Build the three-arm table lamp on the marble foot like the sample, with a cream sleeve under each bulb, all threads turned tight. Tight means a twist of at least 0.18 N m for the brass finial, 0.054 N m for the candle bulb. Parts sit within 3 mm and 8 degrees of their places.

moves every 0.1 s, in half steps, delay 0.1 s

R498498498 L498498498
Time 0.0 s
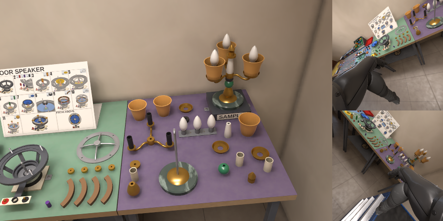C538 R527624276500600500463500593096t515488623i521606624m504606625r487607622l472604602e560633209 L414622273500600500537500407096t515512623i521394624m504394625r487393622l472396602e363601205

R498494496 L498494496
R498484496e503486494 L499484494e505502509
R501470494502500500500e503470488 L501470494502500500500e507496511
R501456494e506454483 L501458494e511486509
R501450494e504444480 L501450494e516478504
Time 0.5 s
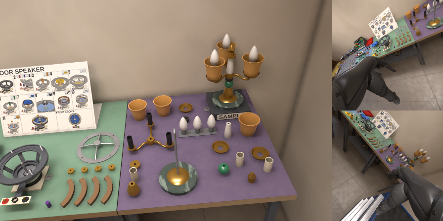C538 R527620276500600500463499593096t515488623i521606624m504606625r487607622l472604602e561627207 L414618273500600501537501407096t515512623i521394624m504394625r487393622l472396602e364600206

R498442496e502432478 L499442494e520472502
R498444498e502432480 L498444498e518470500
R496446498e502438482 L498450498e516466500
R498452498e503444486 L498454500e514466498
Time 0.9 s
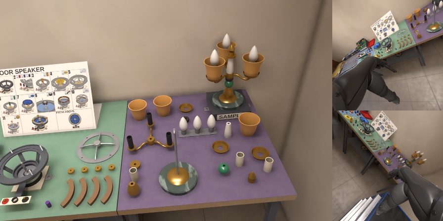C538 R527609275500600500463499593096t515488623i521606624m504606625r487607622l472604602e561613203 L414607272500600501537501407096t515512623i521394624m504394625r487393622l472396602e367593206

R498454500e503446488 L498454500e514466498
R498454500e503446488 L498454500e514466500
R498452500e503444490 L496454500e512464499
R496450500e501444490 L496452498e512464499
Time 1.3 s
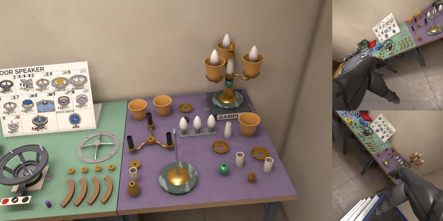C538 R528600275500600500463499593096t515488623i521606624m504606625r487607622l472604602e561601200 L414597272500600501537501407096t515512623i521394624m504394625r487393622l472396602e369586205

R496450500e501444492 L498452498e514464500
R496452500e501448492 L498454500e514464500
R498456500e501452494 L498456500e512464499
R498458500e500454496 L496460500e512468501
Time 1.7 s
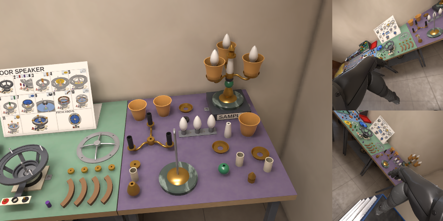C538 R527590276500600500463499593096t515488623i521606624m504606625r487607622l472604602e561589198 L414588273500600501537501407096t515512623i521394624m504394625r487393622l472396602e371579205

R498458500e500454496 L496460500e512468501
R498460500e502458498 L496462500e512470503
R496456500e500456498 L498458500e514470503
R496458500500500500500e500456500 L498460500e513470505
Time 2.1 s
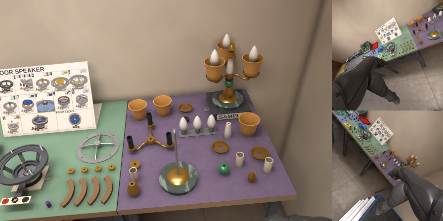C538 R527583276500600500463500593096t515488623i521606624m504606625r487607622l472604602e561580197 L414580273500600500537501407096t515512623i521394624m504394625r487393622l472396602e372573205

R496462500e502460500 L498464500e511474507
R498468500e506468501 L496470500e507478509
R498478500e504480502 L498480500e509490509
Re502494502 L498492498498500500500e511502507
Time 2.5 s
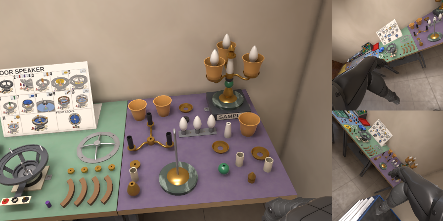C538 R527575276500600500463500593096t515488623i521606624m504606625r487607622l472604602e562573197 L414573273500600501537501407096t515512623i521394624m504394625r487393622l472396602e373569207

Le513506505
L498496496500500500500
hold
L496496498
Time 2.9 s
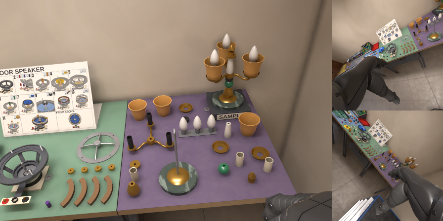C538 R527575276500600500463500593096t515488623i521606624m504606625r487607622l472604602e562573197 L414573273500600500537500407096t515512623i521394624m504394625r487393622l472396602e374570207

hold
B501500498
R498496498 B505502493
B511504486
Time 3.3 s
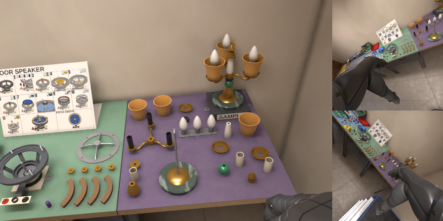C538 R527575276500600500464500593096t515488623i521606624m504606625r487607622l472604602e562573197 L414573274500600500537500407096t515512623i521394624m504394625r487393622l472396602e374570208

B517505479
B522507473
B527509466
B531510460
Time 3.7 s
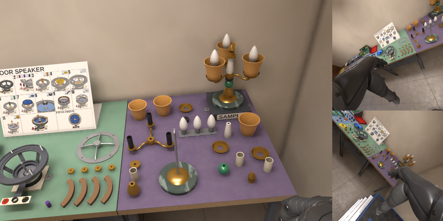C538 R531575276500600501470499595096t515488623i521606624m504606625r487607622l472604602e559572194 L418573281500600500530500405096t515512623i521394624m504394625r487393622l472396602e372570221

B536510454
B541511448
B545513443
B548514438
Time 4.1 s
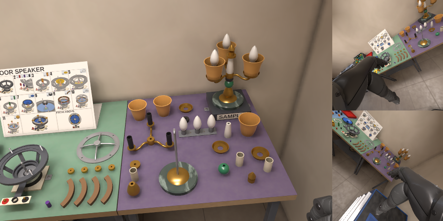C538 R538575274500600501484499599096t515488623i521606624m504606625r487607622l472604602e554573190 L427573296500600500516500401096t515512623i521394624m504394625r487393622l472396602e374570244

B552515433
B556515429
B558516427
B561516423
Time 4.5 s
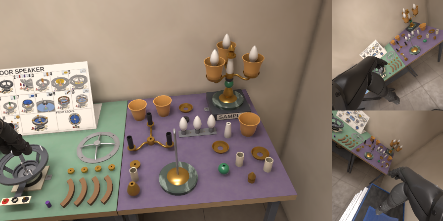C538 R547575271500600501505499600096t515488623i521606624m504606625r487607622l472604602e546573185 L443573315500600500495500400096t515512623i521394624m504394625r487393622l472396602e381570276

B563516421
B566517417
B567517415
B567517415
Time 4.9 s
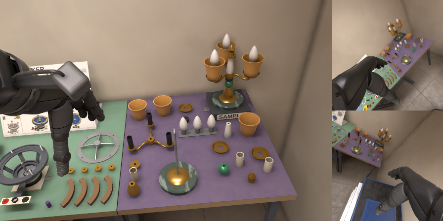C538 R558575265500600501529499596096t515488623i521606624m504606625r487607622l472604602e535573181 L467573333500600500471500404096t515512623i521394624m504394625r487393622l472396602e398570310

B568518414
B566517416
B567517415
B565517417
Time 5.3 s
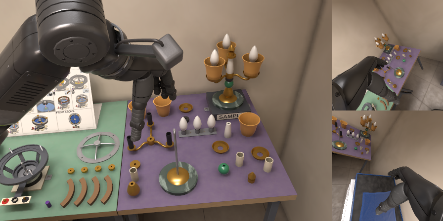C538 R567575256500600501552499585096t515488623i521606624m504606625r487607622l472604602e524573180 L497573345500600500448500415096t515512623i521394624m504394625r487393622l472396602e424570340

B564517419
B561516423
B559516426
B556515428
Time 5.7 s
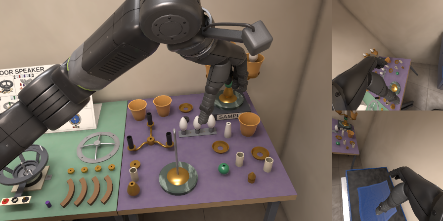C538 R573575245500600501571500570096t515488623i521606624m504606625r487607622l472604602e513573183 L526573348500600500429500430096t515512623i521394624m504394625r487393622l472396602e454570361

B552514433
B550514437
B546514442
B542512447
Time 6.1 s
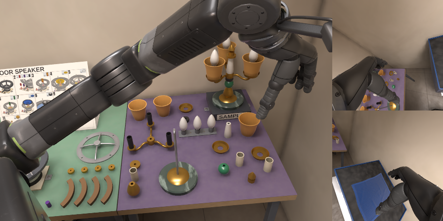C538 R577575235500600501584500555096t515488623i521606624m504606625r487607622l472604602e505573186 L551573346500600500416500445096t515512623i521394624m504394625r487393622l472396602e481570372

B537511452
B532510458
B527508465
B522507472
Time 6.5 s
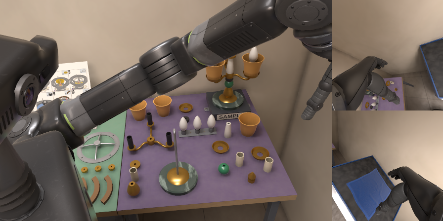C538 R578575229500600500590500543096t515488623i521606624m504606625r487607622l472604602e500573189 L567573342500600500410500457096t515512623i521394624m504394625r487393622l472396602e500570377

B518506478
B512504484
B507502491
hold
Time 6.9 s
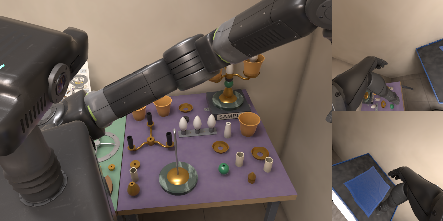C538 R578575226500600500593500537096t515488623i521606624m504606625r487607622l472604602e498573190 L574573339500600500407500463096t515512623i521394624m504394625r487393622l472396602e508570378

hold
hold
hold
hold
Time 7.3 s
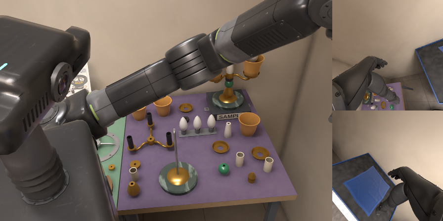C538 R577575225500600500593499537096t515488623i521606624m504606625r487607622l472604602e498573190 L574573338500600500407500463096t515512623i521394624m504394625r487393622l472396602e508570379

hold
Lr500501500
Li501500500m501500500r500518501l500505503
Li502500500r501548490l503533506
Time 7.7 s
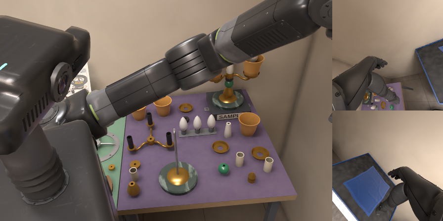C538 R577575225500600500593500537096t515488623i521606624m504606625r487607622l472604602e498573190 L574573339500600500407500463096t515512623i521394624m504394625r487394622l472396602e508570379

Li502500500m502500500r502562461l507560489
Lr502543450l507556460
Lr501516459l502528455
hold
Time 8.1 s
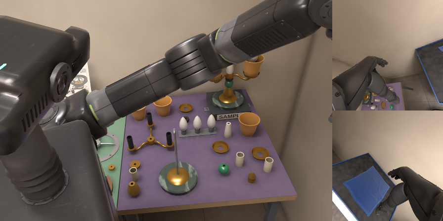C538 R577575225500600500593500537096t515488623i521606624m504606625r487607622l472604602e498573190 L574573339500600500407500463096t515512623i523394624m506394625r489459578l478462579e508570379

Lr501500494l501500492
L496498502t500498501i501505501m500502500r501500497l501500496
L485508506500508500500t500493501i501511501m500508500e498504520
L472520513500516500500t500489501i500514501m500512500r500500499e495512550
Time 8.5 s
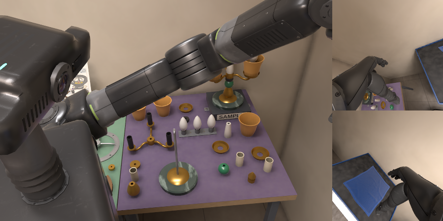C538 R577575225500600500593500537096t515488623i521606624m504606625r487607622l472604602e498573190 L574573338500600500407500463096t515511623i524398625m506395625r490460567l479461561e508570380

L455536523500526500500t500487501i500512500m500512500l500500499e489522579
L440546530500536500500t500488500i500511500m500512500e479526598
L434554533500540500500t500489500i500504500m500511500e469526605
L432556533498542500500t500495500i500503500m500505500e461522602
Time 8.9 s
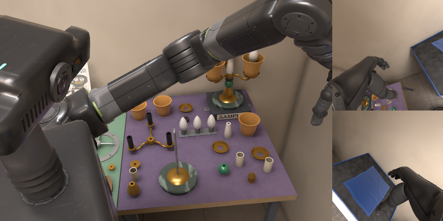C538 R577575225500600500593500537096t515488623i521606624m504606625r487607622l472604602e498573190 L565581343501600501402501483068t515495625i524414626m506411625r490460566l479461560e504575399

L432556531498542502500t500498500e462534590
L430558531500542502500t500490500i500507500m500504500r500500498l500500498e463546581
L430556531500542502500t500499500i500501500m500501500r499500500l501500500e464558573
L432556531500542502500t500492499i500504499m500506499r500500499l500500499
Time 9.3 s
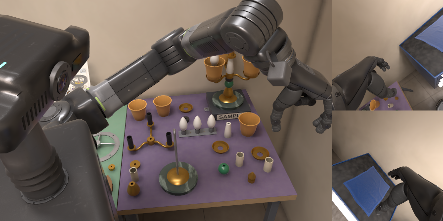C538 R577575225500600500593500537096t515488623i521606624m504606625r487607622l472604602e498573190 L552593349501600501401501511055t515487625i524419626m506416625r490460565l478461559e496584417

L432556533500542502500t500503500i500497500m500499500r500500501l500500501
L432556533500542500500m500499500
L434554533500542500500
L436554531500540502500
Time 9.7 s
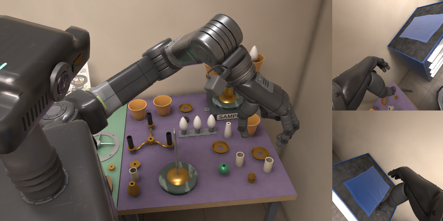C538 R577575225500600500593500537096t515488623i521606624m504606625r487607622l472604602e498573190 L538604355501600500408501539057t515489625i524416626m506417625r490460566l478461560e486597429

L445546526500536502500
L453538521500530502500e463550526
L451540523500530502500
L445548526500534502500
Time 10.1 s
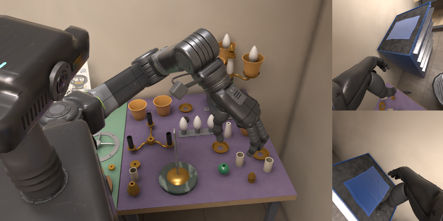C538 R577575225500600500593500537096t515488623i521606624m504606625r487607622l472604602e498573190 L528614360500600500420500560058t515489625i524416626m506416625r490460566l478461560e477607436

L438554532500538500500
L434556533500540500500
L432556533500542500500
L434556531500542500500
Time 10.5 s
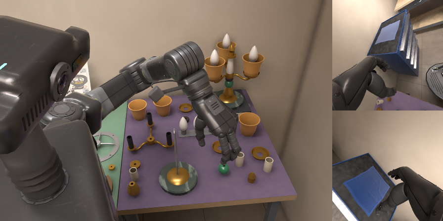C538 R577575225500600500593500537096t515488623i521606624m504606625r487607622l472604602e498573190 L515625366501600500439500579058t515489625i524416626m506416625r490460566l478461560e462616442

L434556531500542502500
L434556533500542502500
L434556533500542502500
L434558533500542500500
